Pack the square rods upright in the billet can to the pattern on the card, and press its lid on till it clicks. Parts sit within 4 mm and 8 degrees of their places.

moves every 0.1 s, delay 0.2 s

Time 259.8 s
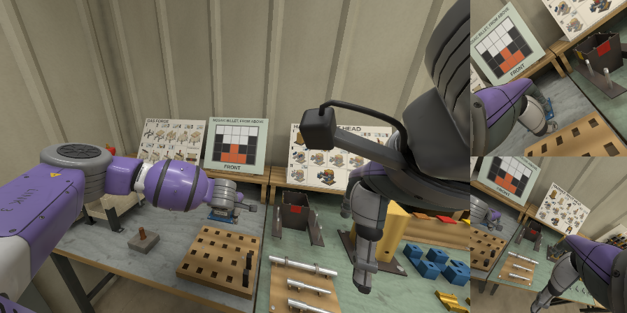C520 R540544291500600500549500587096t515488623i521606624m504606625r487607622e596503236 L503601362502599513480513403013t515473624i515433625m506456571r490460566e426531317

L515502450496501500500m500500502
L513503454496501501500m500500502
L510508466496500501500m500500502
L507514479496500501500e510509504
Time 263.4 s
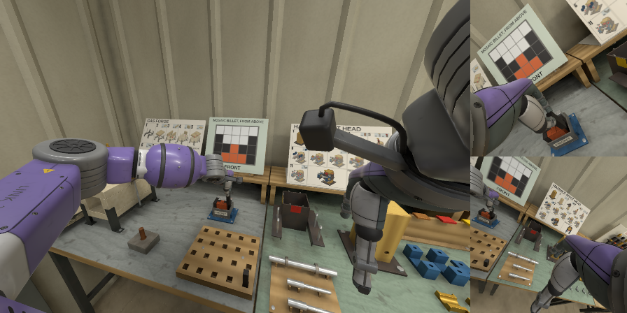C520 R540544291500600500549500587096t515488623i521606624m504606625r487607622e596503236 L492590391502598521481521404002t515465624i517442625m507455562r490458556e425529316

hold
L500501500t505473488r499499500
L500507500501499500500
L500513502
L499513507501499501500
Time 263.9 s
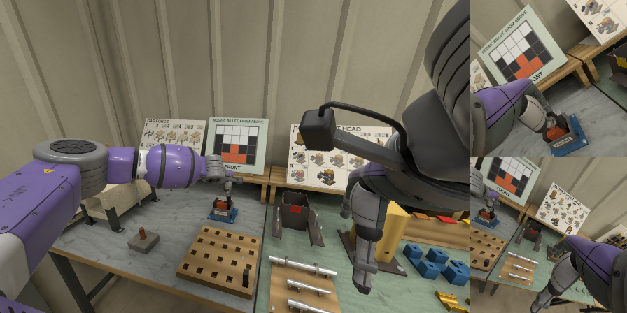C520 R540544291500600500549500587096t515488623i521606624m504606625r487607622e596503236 L492591391502598522481522404002t516465624i517442625m507455562r489457556e426530316

L497509512
L497507508
L496508500
L497511497
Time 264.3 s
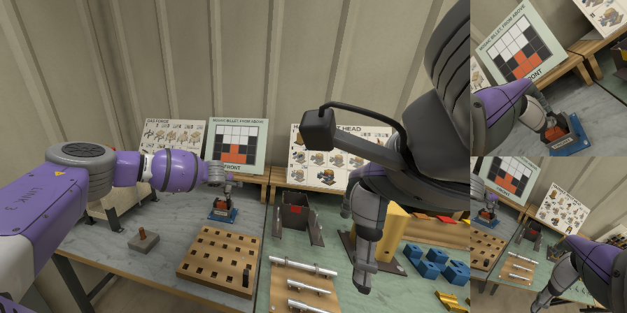C520 R540544291500600500549500587096t515488623i521606624m504606625r487607622e596503236 L491595394501597523482522404002t516465624i517442625m507455562r489457556e428532317

L498515499500500499500
L500520502500500498500
L501522504500501498500
L502519507500501498500
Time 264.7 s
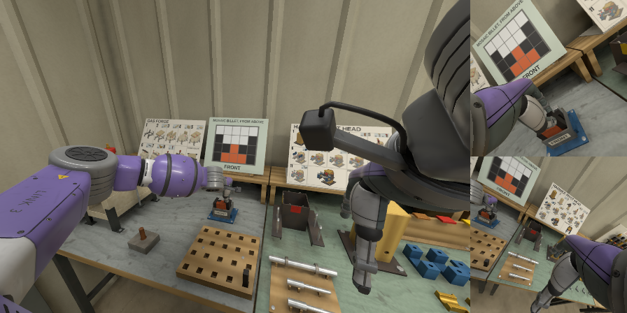C520 R540544291500600500549500587096t515488623i521606624m504606625r487607622e596503236 L491601394502597523482523404002t516465624i517442625m507455562r489457556e428534318

L502512508
L501507503e506499502
L499504497e500498500
L499503495
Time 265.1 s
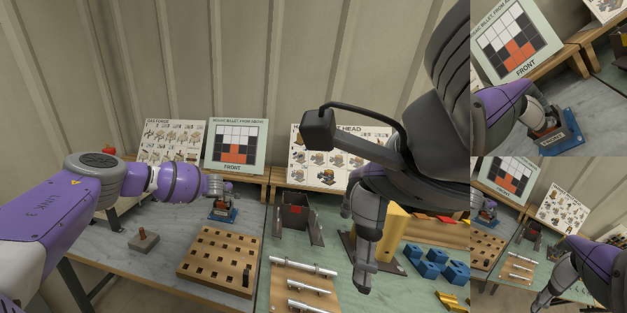C520 R540544291500600500549500587096t515488623i521606624m504606625r487607622e596503236 L491608396504597522482523404002t517465624i517442625m507455562r489457556e431536319

L499504497t503479492i503519492
L500503500t501493498i501507498
Lt500501500i499500500
L500501500t500502500i499499500
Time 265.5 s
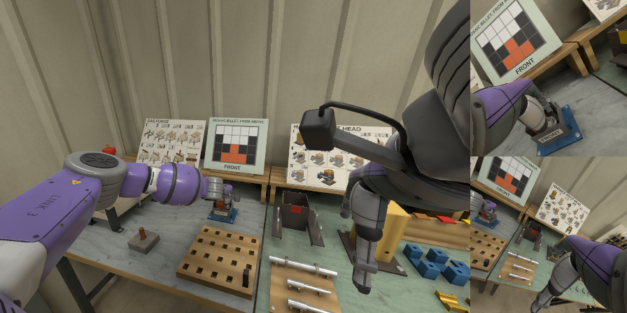C520 R540544291500600500549500587096t515488623i521606624m504606625r487607622e596503236 L491609395504597523482523404002t517465624i518441625m507455562r489457556e430537318

Lt500502500i499499500
Li500499500
hold
L500498500i500500499
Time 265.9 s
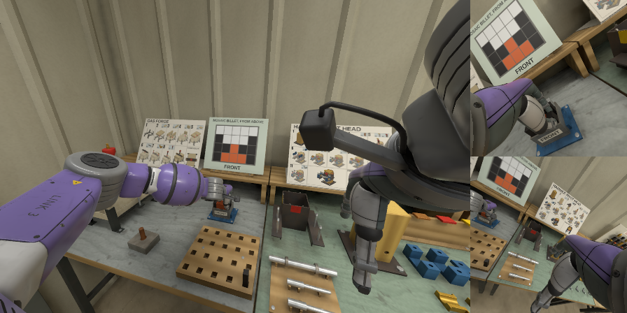C520 R540544291500600500549500587096t515488623i521606624m504606625r487607622e596503236 L491609395504597523482523404006t516468624i516439626m507455562r489457556e430537318

L500491500
L501483497499500500500t500502500i500498500
L504481482498500500500t500504500i500496500m500500502r500502504
L508484465497500501500t499504500i499496500m500501507r500501505
L510491452497500501500i499497500m500500507r501501505
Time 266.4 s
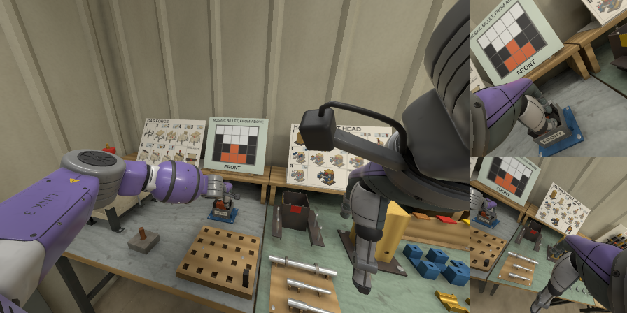C520 R540544291500600500549500587096t515488623i521606624m504606625r487607622e596503236 L491605394504598522482522404008t516469624i516438625m507455562r489457556e428534318

L511497447496501501500r501501505
L512500445496501501500m500499504r500501504
L513500444496501501500m500500502r500501504
L513501443496500501500m500500502e499500500
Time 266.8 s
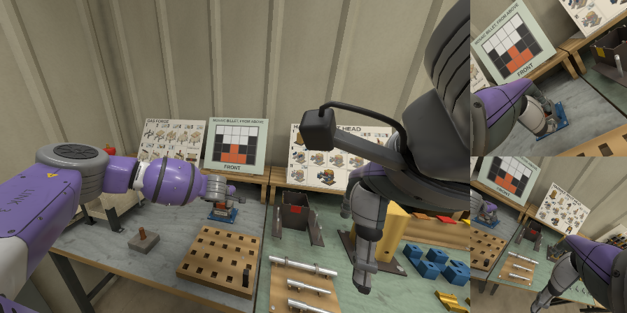C520 R540544291500600500549500587096t515488623i521606624m504606625r487607622e596503236 L495601374503598518481518403013t515472624i515434625m507455569r490459563e423531315

L512501445495500501500m500500502
L513501443495501501500
L513500444496501500500
L513501443496501500500m499501501
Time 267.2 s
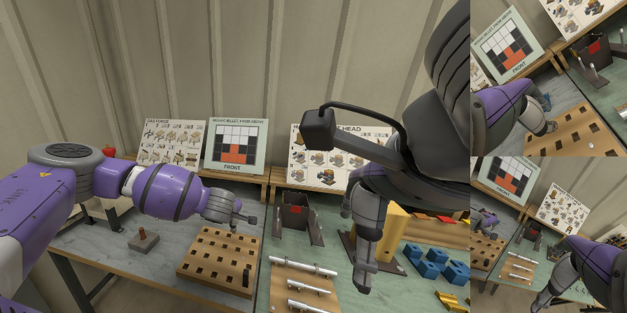C520 R540544291500600500549500587096t515488623i521606624m504606625r487607622e596503236 L501601351502599512481512403013t515472624i515434625m507455572r490459566e424530316

L512503446496500501500
L509509459495501501500m500501501
L506516474496501501500
L503519488e509513504
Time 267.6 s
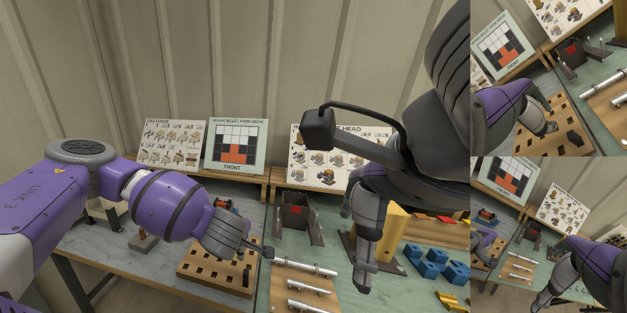C520 R540544291500600500549500587096t515488623i521606624m504606625r487607622e596503236 L506602328502600508480508402012t515472624i515434625m506456574r490459566e431530318

L501518496t500498500i500501500
L500512500499500500500t500496500i500504500
L500506501
Lt500496500i500504500
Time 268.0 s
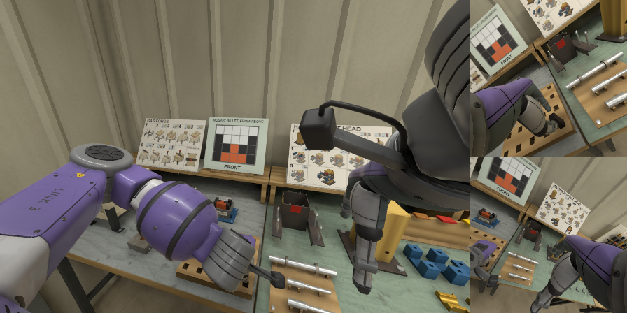C520 R540544291500600500549500587096t515488623i521606624m504606625r487607622e596503236 L507609323501600505479505402011t515471624i515434625m507457574r490459566e434534320

L500501500t499497500i500504500
Lt499497500i500504500
Lt500496500i501504500
Lt501495498i501506498
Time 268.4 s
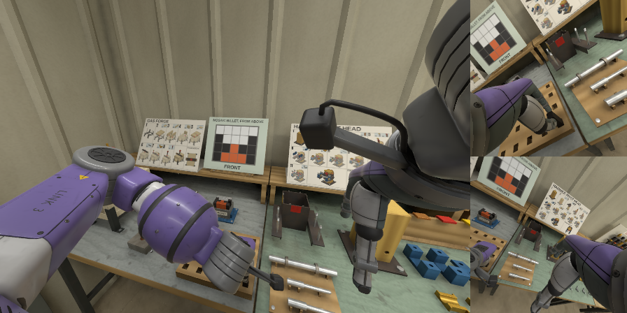C520 R540543291500600500549500587096t515488623i521606624m504606625r487607622e596503236 L507610324501600504479504402005t515467624i515439625m507457574r490459566e434534320

Lt502484495i503516494m500500497r500500497
L500499500t503475489i504524488
L500490500t503474489i504525488m500500497r500500497
L500480500t503473489i504525488m500500497r500500497
